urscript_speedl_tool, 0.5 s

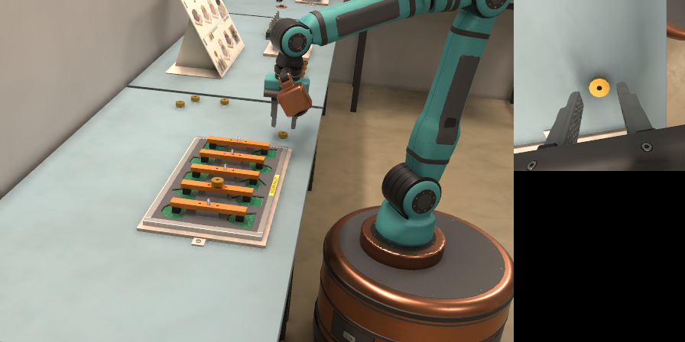R 106 605 1510, 0 100 0, 99 0 -14, 40. Camera 647, 3 44 90, 100 -6 0

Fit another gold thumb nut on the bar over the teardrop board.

speedl(in_tool([-0.003, 0.000, 0.000, 0.00, 0.00, 0.00]), a=5)
rq_move(162)
